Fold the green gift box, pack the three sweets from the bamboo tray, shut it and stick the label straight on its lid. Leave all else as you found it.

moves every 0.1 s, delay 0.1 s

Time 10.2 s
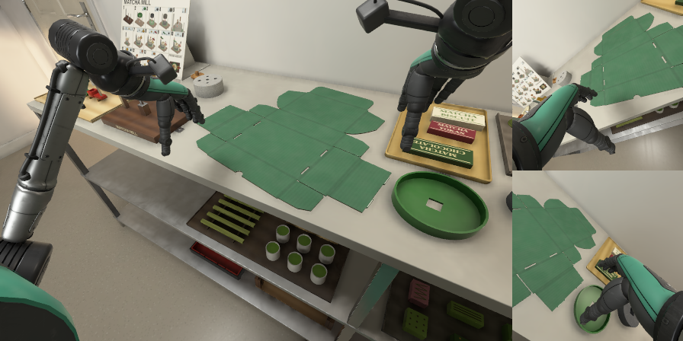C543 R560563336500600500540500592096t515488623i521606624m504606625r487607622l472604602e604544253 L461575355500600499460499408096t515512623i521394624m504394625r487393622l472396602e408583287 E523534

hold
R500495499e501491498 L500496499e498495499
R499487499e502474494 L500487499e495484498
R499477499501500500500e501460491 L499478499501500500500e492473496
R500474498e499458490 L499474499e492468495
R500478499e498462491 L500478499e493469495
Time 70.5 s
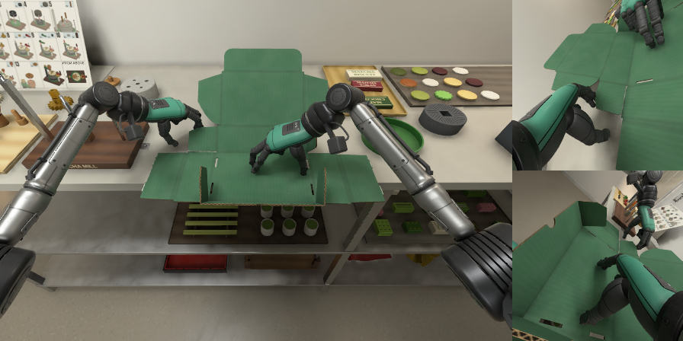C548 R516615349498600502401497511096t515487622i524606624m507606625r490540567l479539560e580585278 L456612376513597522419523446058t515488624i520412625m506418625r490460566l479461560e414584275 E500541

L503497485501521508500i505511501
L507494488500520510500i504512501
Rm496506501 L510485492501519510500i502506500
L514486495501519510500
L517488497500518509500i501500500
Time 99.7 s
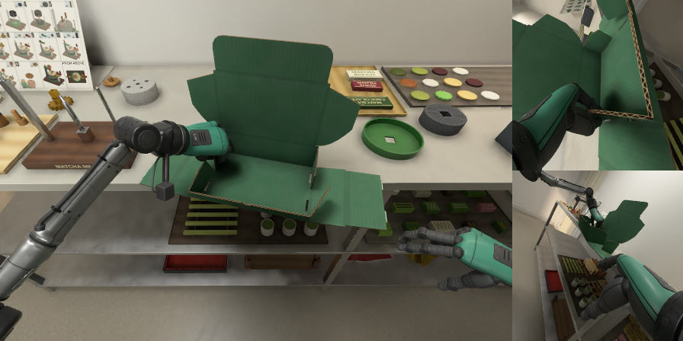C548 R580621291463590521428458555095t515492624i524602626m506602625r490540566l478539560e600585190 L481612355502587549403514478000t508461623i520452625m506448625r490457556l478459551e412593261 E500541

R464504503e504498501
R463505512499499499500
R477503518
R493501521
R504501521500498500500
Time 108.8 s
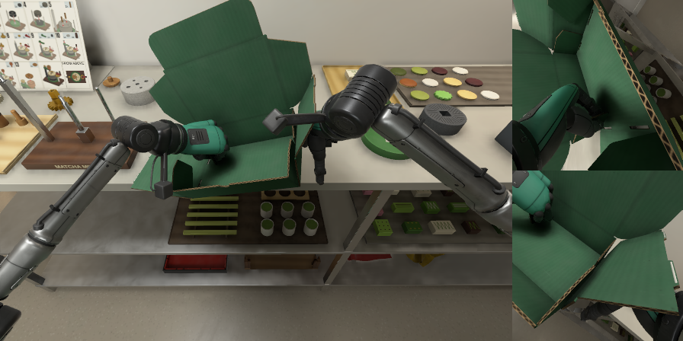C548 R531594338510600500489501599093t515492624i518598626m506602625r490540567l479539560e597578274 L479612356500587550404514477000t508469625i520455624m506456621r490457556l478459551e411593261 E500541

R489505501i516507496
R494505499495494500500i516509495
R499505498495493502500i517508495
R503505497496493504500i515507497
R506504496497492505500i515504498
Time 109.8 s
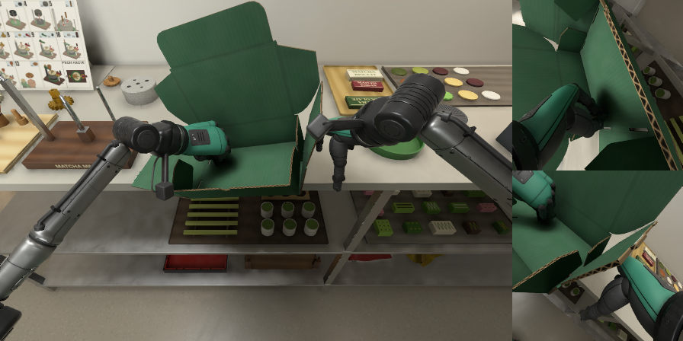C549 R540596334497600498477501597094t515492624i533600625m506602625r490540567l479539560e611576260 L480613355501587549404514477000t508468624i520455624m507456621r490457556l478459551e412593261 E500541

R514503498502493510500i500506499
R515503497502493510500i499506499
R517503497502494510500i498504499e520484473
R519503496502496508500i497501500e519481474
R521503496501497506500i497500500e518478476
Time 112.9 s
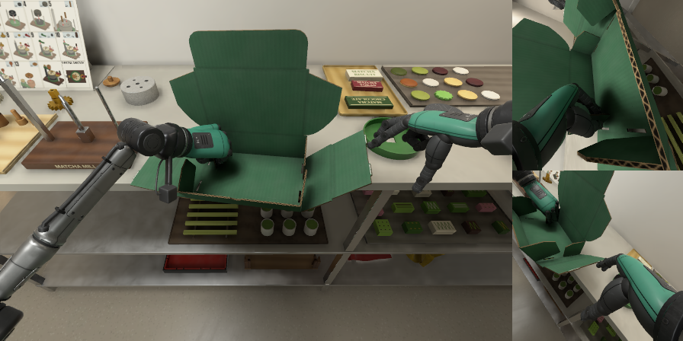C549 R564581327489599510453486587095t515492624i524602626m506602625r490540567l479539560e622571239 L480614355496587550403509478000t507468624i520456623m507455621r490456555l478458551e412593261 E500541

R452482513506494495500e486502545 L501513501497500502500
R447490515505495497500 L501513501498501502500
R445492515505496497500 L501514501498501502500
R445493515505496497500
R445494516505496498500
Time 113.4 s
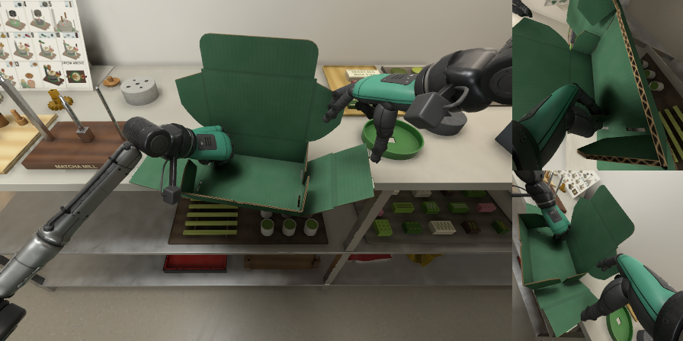C549 R542573333496598518444483581095t515492624i524602626m506602625r490540567l479539560e613574259 L480615355491586551403503477000t507468624i520456623m507455621r490456555l478459551e413592262 E500541

R446497516506498498500
R447500516506499499500
R447501516507499499500
R446502516507499499500
R446502516507499499500
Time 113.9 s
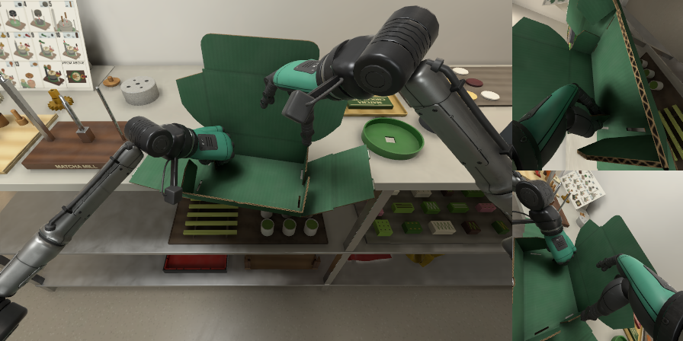C548 R514571341500596528440477576095t515492624i524602626m506602625r490540567l479539560e593576278 L480615355490586551403502477000t507467624i520456623m507455621r490456555l478459551e413592262 E500541

R450502517506499499500
R471501521
R493501526
R506501529
R507503528
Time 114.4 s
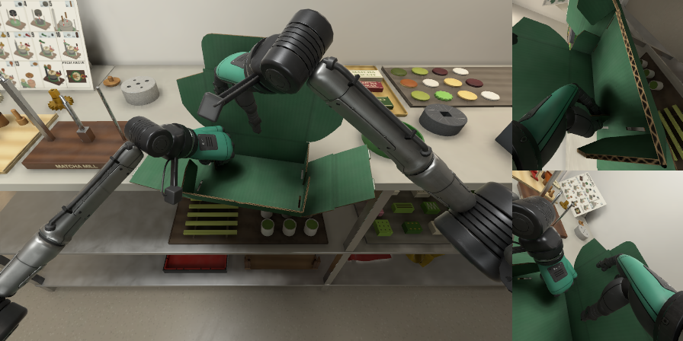C548 R495571352501593536438472574095t515492624i524602626m507602625r490540567l479539560e577574287 L480615355490586551403502477000t507467624i520456623m507455621r490456555l478459551e413592262 E500541

R506505528
R505506529
R506509528m499501500
R506511527
R506513527m498502500
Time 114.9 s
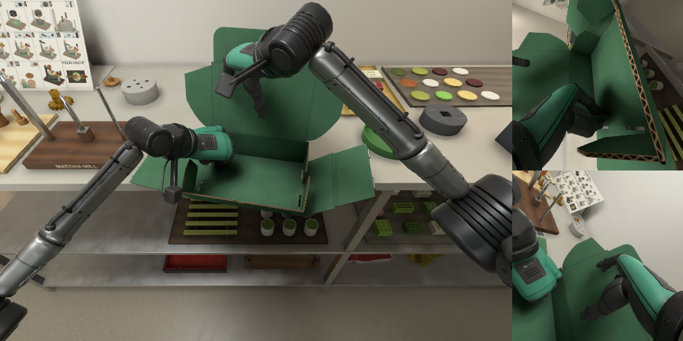C548 R498574365501593536438472573094t515492624i524602626m507600625r490540567l479539560e576573289 L480615355490586551403502477000t507467624i520456623m507455621r490456555l478459551e413592263 E500541

R505513525m498502500
R503510516
R500503504m498503500
R497494486
R494486470
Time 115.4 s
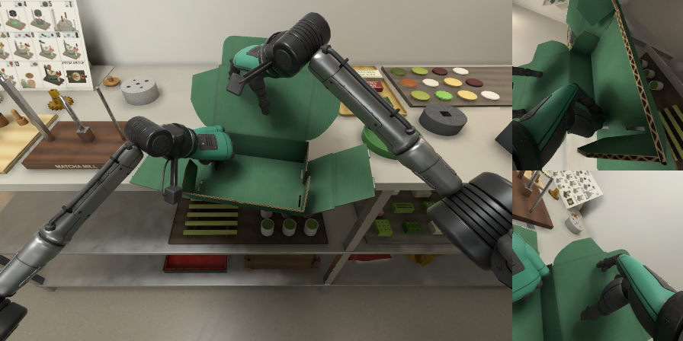C548 R499577372501593536438472573094t515492624i524602626m506601625r490540567l479539560e575573289 L480615355490586551403502477000t507467624i520456623m507455621r490456555l478459551e413592263 E500541

R492486461500500500500
R492490461
R495495476m501500500
R498499492m501499500
hold
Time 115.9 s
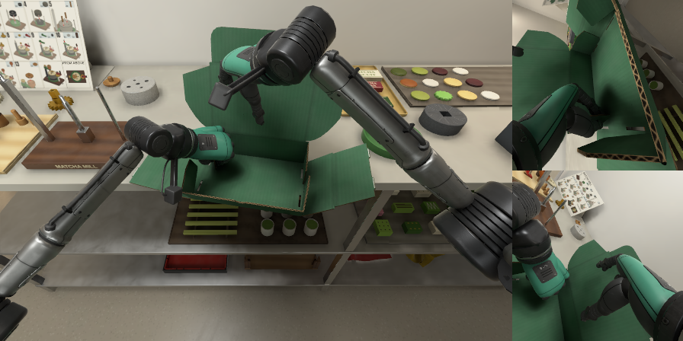C548 R496571355500593537438471573095t515492624i524602626m505603625r490540567l479539560e577575287 L480615355490586551403502477000t507467624i520456623m507455621r490456555l478459551e413592263 E500541

hold
hold
R517502491497498500500e518500494
R535503481494496501500
R546504477492496502500
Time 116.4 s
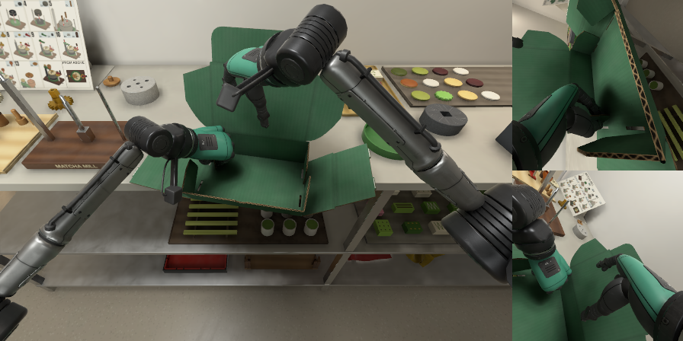C549 R503571350499594533437474573095t515492624i524602626m506603625r490540567l479539560e584575284 L480614354490586551403502477000t507467624i520456623m507455621r490456555l478459551e413592262 E500541

R546503477492496502500
R544504477492496502500
R544504476492495501500
R544504475492495501500
R543505474492495502500
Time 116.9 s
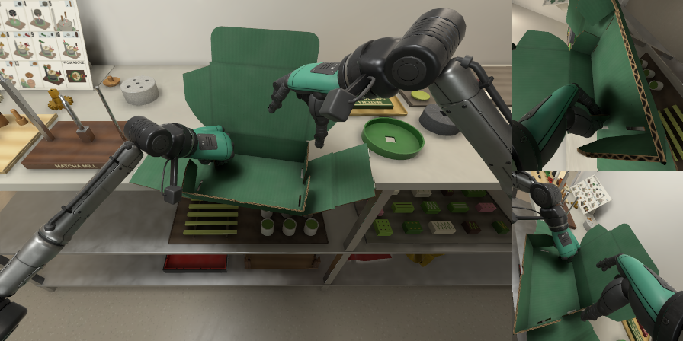C549 R526573336494598521432481571095t515492624i524602626m506603625r490540567l479539560e604576269 L480614355490586551403502477000t507467624i520456623m507455621r490456555l478459551e413592262 E500541

R540509472494494503500
R537512469496493505500
R532513469497493506500
R528513471497493505500e528481446
R526513472497493504500e514498450
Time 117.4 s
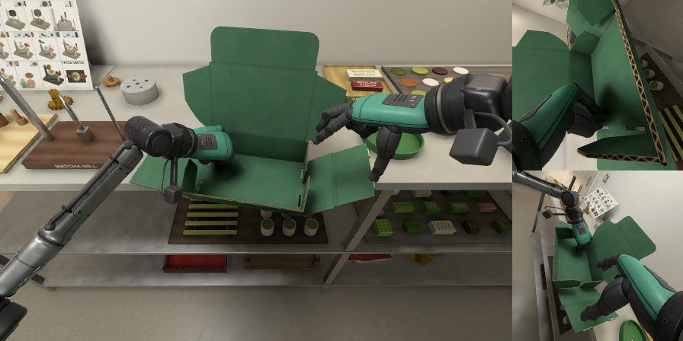C549 R542577321484598514426479564095t515492624i524602626m506602625r490540567l479539560e619572248 L480614355490586551403502477000t507467624i520456623m507455621r490456555l478459551e413592263 E500541

R527513471497493505500e496522452
R529515469497493506500e485533452
R531517468497492506500
R528524470498493505500
R518536478498496503500
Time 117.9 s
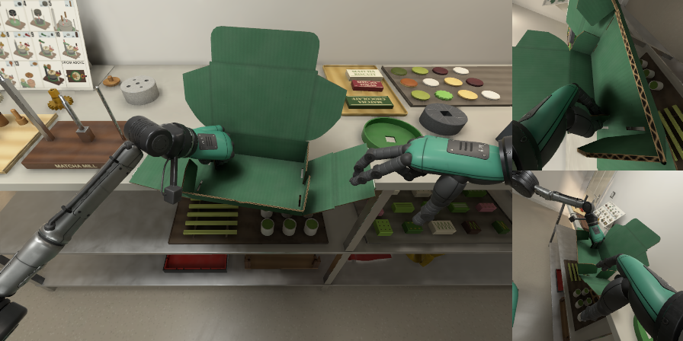C549 R557586302472596507421472555095t515492624i524602626m506602625r490540567l479539560e614584217 L480614355490586551403502477000t507467624i520456623m507455621r490456555l478459551e413592263 E500541

R508544488
R502543497
R501534504
R502519512
R504507518500499499500
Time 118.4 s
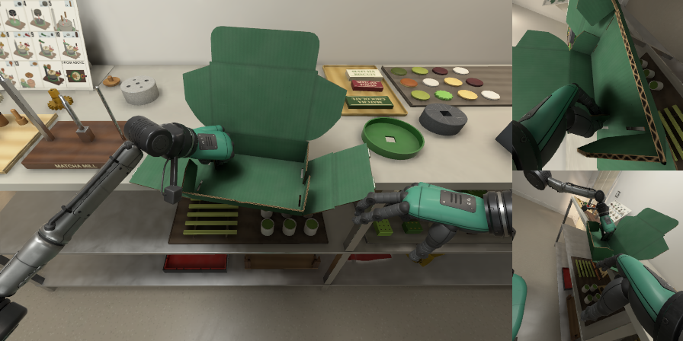C549 R560604300471595506420473554095t515492624i524602626m506602625r490540567l479539560e608588209 L480614355490586551403502477000t507467624i520456623m507455621r490456555l478459551e413592263 E500541

R507501519500497499500
R509500518500495500500
R509500518500495500500
R509500519500495500500
R509500519500495500500
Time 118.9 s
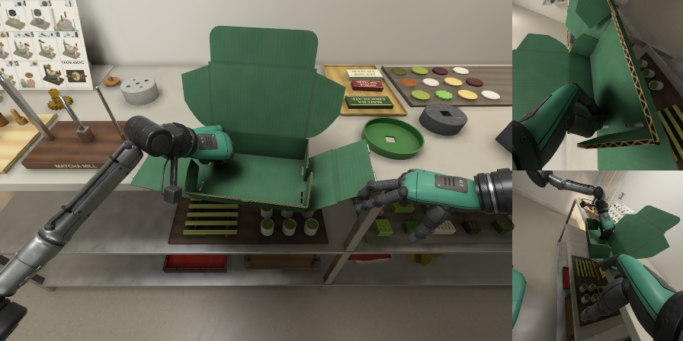C549 R564604309471596503416473547095t515492624i524602626m506602625r490540567l479539560e612586220 L480614355490586551403502477000t507467624i520456623m507455621r490456555l478459551e413592263 E500541

R508500517500495500500
R504500511
R501501503
R502502494
R507503490
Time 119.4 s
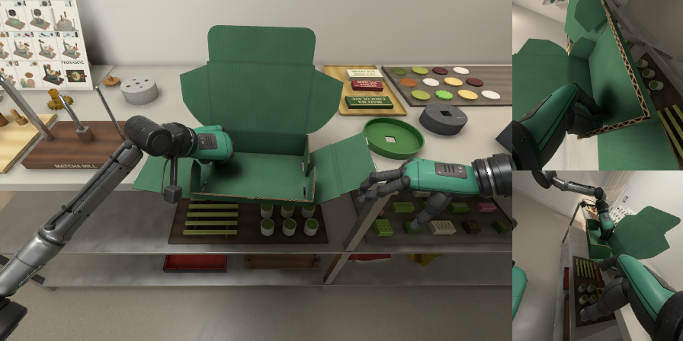C549 R566604312471596502414473543095t515492624i524602626m506602625r490540567l479539560e613585224 L480614355490586551403502477000t507468624i520456623m507455621r490456555l478459551e413592262 E500541

R521504495500500501500
R529507506502500504500
R520512521506499512500
R506517533510498519500
R498520538512498522500
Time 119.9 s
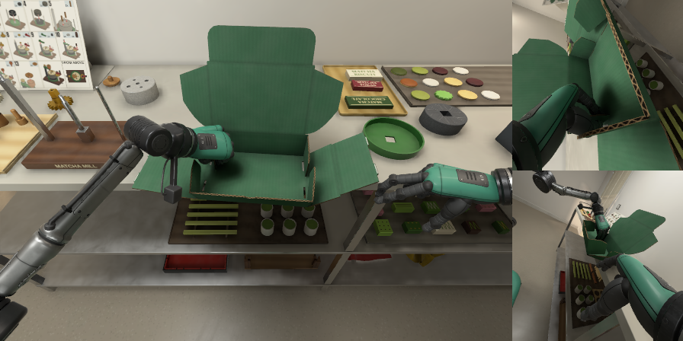C549 R575608315460591508418460540095t515492624i524602626m506602625r490540567l479539560e611588223 L480614355490586551403502477000t507468624i520456623m507455621r490456555l478459551e413592263 E500541

R496518534511499520500
R496511520507500512500
hold
R500501502
R501500501500500499500
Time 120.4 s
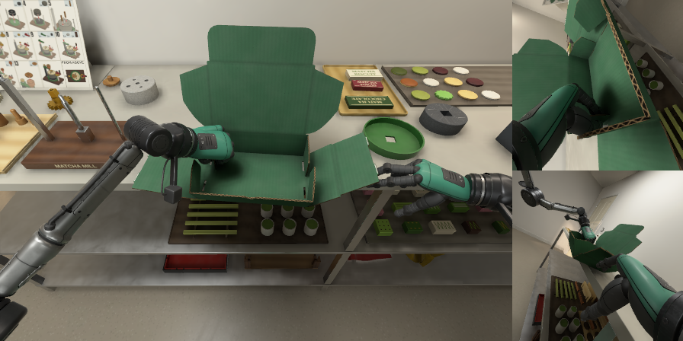C549 R573613326440578518429437532095t515492624i524602626m506602625r490540567l479539560e602596233 L480614355490586551403502477000t507468624i520456623m507455621r490456555l478459551e413592262 E500541

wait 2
R500501502
hold
R493492502497498495500
R484480501493497488500
R478473501489498483500
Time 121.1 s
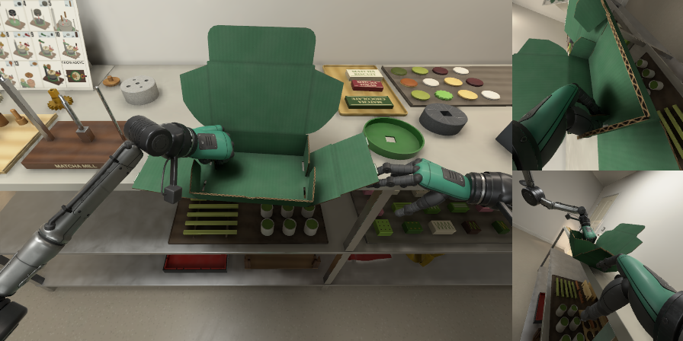C549 R571611326444581515425442533095t515492624i524602626m506602625r490540567l479539560e605593234 L480614355490586551403502477000t507468624i520456623m507455621r490456555l478459551e413592262 E500541

R478474501488501481500
R479478500486505481500
R481481499485510480500
R482483499484513480500
R482484500484514480500m501500500
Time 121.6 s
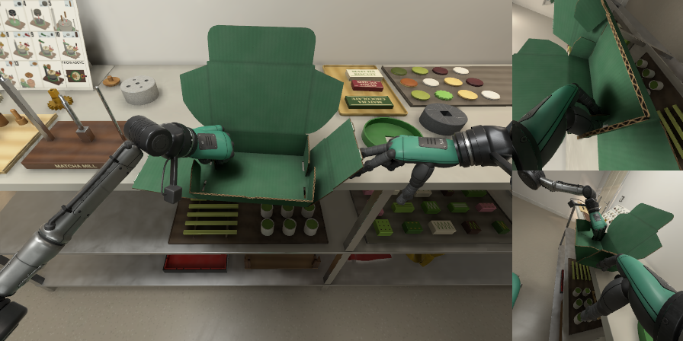C549 R562599325476597496415481549095t515492624i524602626m506602625r490540567l479539560e615581242 L480614355490586551403502477000t507468624i520456623m507455621r490456555l478459551e413592262 E500541

R482488500487516483500
R483492500492519487500
R484497500499522492500
R485501500506525496500
R485504500509527498500
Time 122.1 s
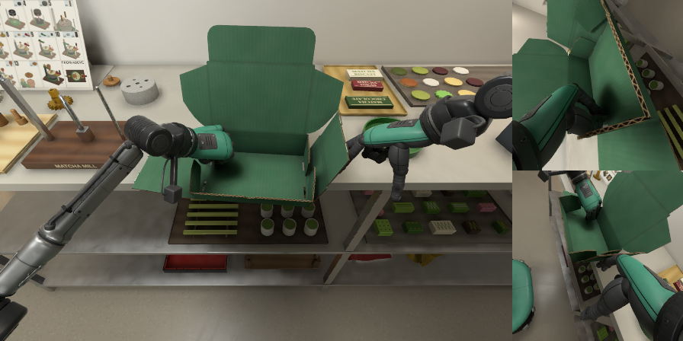C549 R555594323496599485432509573095t515492624i524602626m507602625r490540567l479539560e616576250 L480614355490586551403502477000t507468624i520456623m507455621r490456555l478459551e413592262 E500541

R484505500510527498500m499500500
R484506500510527498500
R484506500511527498500e486520499
R483505500511527498500e479524504
R483505501510528498500i500500499
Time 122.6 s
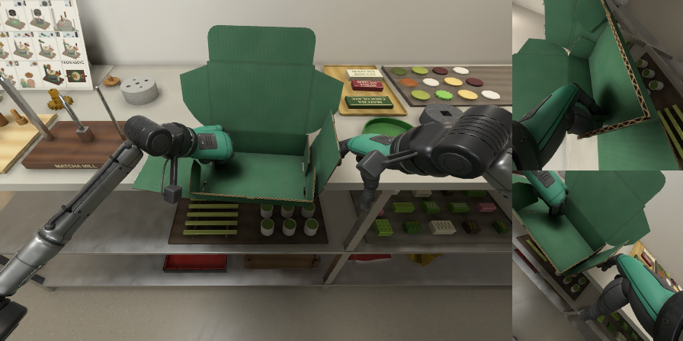C549 R546596323498600505475494597095t515492624i524602626m506602625r490540567l479539560e614581246 L480614355490586551403502477000t507468624i520456623m507455621r490456555l478459551e413592263 E500541

R484505501510528498500
R483506501510528498500
R482506500512526501500
R481506499514523505500
R482505500516519508500
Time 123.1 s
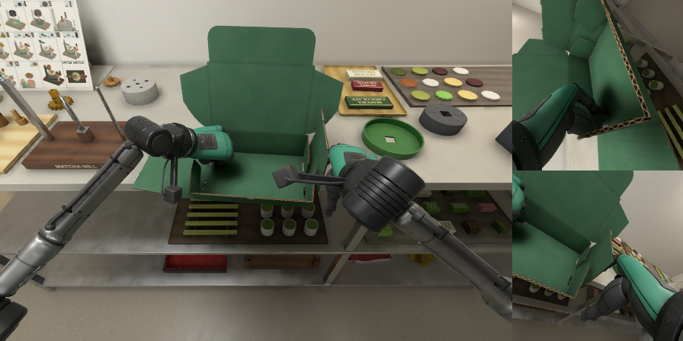C549 R537598323505596528528472592095t515492624i524602625m506602625r490540567l479539560e595596251 L480614355490586551403502477000t507468624i520456623m507455621r490456555l478459551e413592262 E500541

R483504503518516509500
R489501513520506510500
R495497524521494511500i500500501e523491488
R500497522516491508500
hold
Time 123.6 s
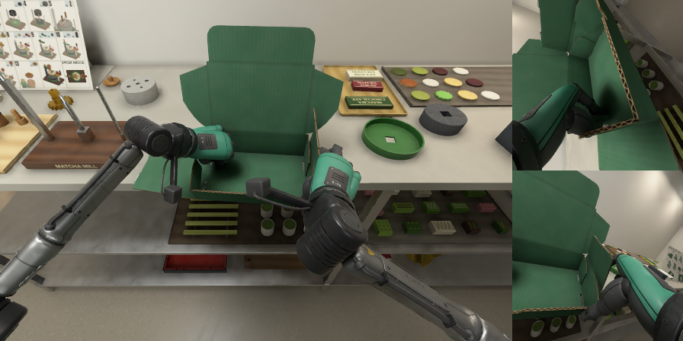C549 R531598330492581558545451575096t514491624i523603625m506602625r490540567l479539560e597597246 L480614355490586551403503477000t507467624i520456623m507455621r490456555l478459551e413592263 E500541

Rt501502501
Ri501499500
R499501502
Rt502503501
Ri502499500
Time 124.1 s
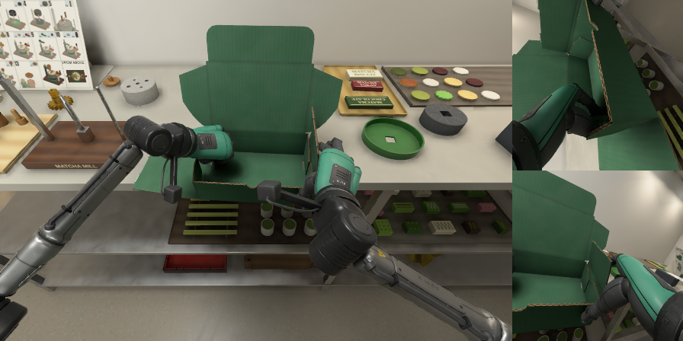C549 R531597331490579561544449574096t514490624i523602625m506602625r490540567l479539560e598596246 L480614355490586551403503477000t507467624i520456623m507455621r490456555l478459551e413592263 E500541

R498500503501495499500t502504501
R496499505502489497500t502504501
R495499505502485496500
R494499506501484495500t502503501
R493499506500484494500
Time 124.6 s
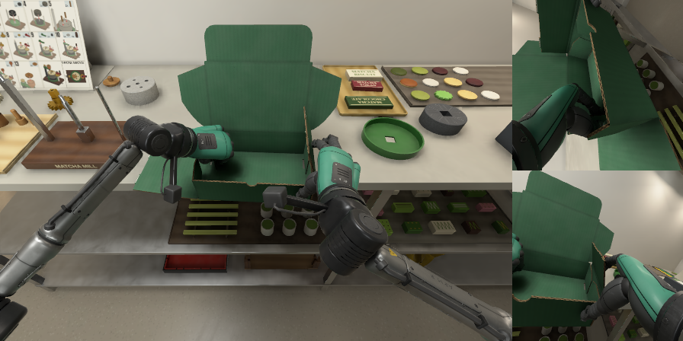C549 R529597332485578561533446578095t516492624i522601625m506602625r490540567l479539560e602593245 L480614355491586551403503477000t507467624i520455624m507455621r490456555l478459551e413592263 E500541

R491500506498485492500t500502501i504499501
R491502506494487491500
R491504507490489490500i505497501
R492504507488492490500t500504501e497491523
R492505507487493490500
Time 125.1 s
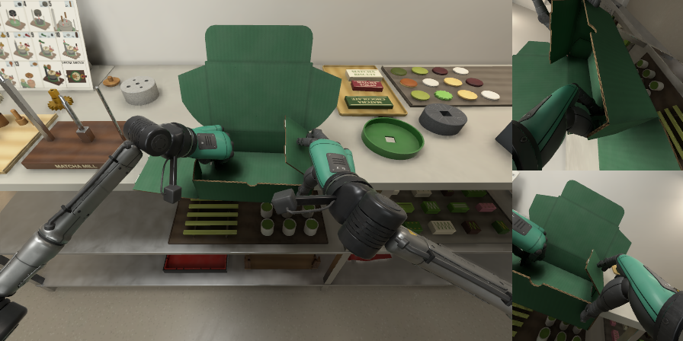C549 R526597334483586549505451587096t515491624i524602625m506602625r490540567l479539560e607586252 L480614355491586551403503477000t507467624i520455623m507455621r490456555l478459551e413592263 E500541

R493505507486494490500
R494506507486495489500i501498500
R495502507483497488500
R496496507479499486500i500499500
R498492509476498486500
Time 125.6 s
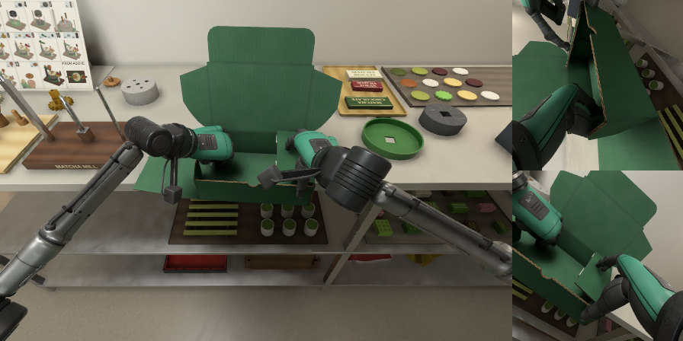C548 R524599336496596528492472596094t515492624i526600625m506602625r490540567l479539560e601584262 L480615355490586551403502477000t507467624i520456623m507455621r490456555l478459551e413592263 E500541

R499491510475495488500i499501501
R500493508481495493500m501500500
R500497504490497497500t499500500i499501500
Rt499498499i499502499
hold
